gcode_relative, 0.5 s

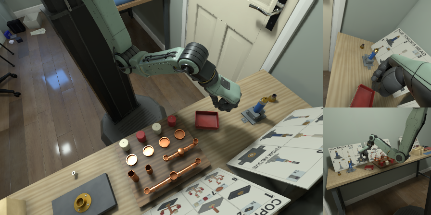R 593 145 122, 0 0 -100, 84 54 1, 0, tips 20 45 148, 31 65 150, 7 63 149, -13 51 67. Base. Camera 733 -257 689, -44 34 -83, 69 72 -6

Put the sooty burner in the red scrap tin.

G91 G1 X-27.3 Y-37.3 Z-47.4 A0.0 B-0.2 C1.7 S0.0
